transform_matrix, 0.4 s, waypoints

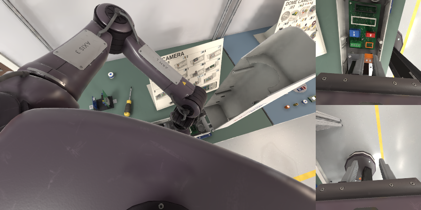R 109 -541 1053, -1 0 -100, -87 -50 0, 50. L 282 -13 969, 0 0 -100, -80 -59 0, 19. Base. Head 20 66. Camera 109 16 1607, 38 14 -91, 34 -94 0
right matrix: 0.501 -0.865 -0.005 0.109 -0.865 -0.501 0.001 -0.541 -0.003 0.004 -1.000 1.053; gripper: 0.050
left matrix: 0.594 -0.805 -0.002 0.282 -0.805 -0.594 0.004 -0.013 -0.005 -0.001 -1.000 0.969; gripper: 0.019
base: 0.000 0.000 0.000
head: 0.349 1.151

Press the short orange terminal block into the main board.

right matrix: 0.500 -0.866 -0.007 0.110 -0.866 -0.500 0.007 -0.540 -0.010 0.003 -1.000 1.054
left matrix: 0.595 -0.804 0.001 0.281 -0.804 -0.595 -0.003 -0.019 0.003 0.001 -1.000 0.906; gripper: 0.010
